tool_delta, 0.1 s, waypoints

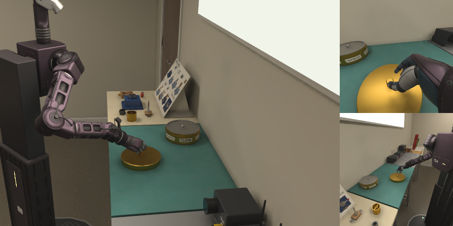R -103 804 1447, 21 75 63, 95 0 -32, 16, tips 13 20 104, 12 59 105, 6 37 62, -9 34 56, -18 33 50. Base. Camera 883, 2 40 92, 100 -5 0

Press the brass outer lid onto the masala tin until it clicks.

R491500522500500500505t500496500i500503500m500500500r501500499l500500500 B500500500
